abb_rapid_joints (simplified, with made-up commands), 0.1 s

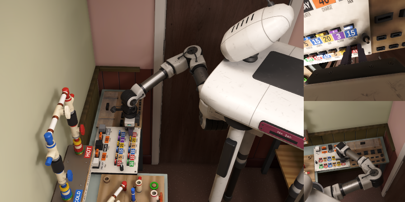R joints 53 99 -107 123 -91 70 36, 636 41 31, -1 0 -100, 55 -84 -1, 19. Torso joints 617. Base. Camera -33 845 1156, 42 -62 -66, -82 -57 1
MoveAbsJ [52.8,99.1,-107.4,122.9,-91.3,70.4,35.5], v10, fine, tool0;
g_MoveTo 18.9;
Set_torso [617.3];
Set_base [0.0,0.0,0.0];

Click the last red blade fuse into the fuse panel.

MoveAbsJ [52.8,99.0,-107.5,122.8,-91.3,70.3,35.4], v10, fine, tool0;
g_MoveTo 33.9;
Set_base [-0.1,0.0,0.0];
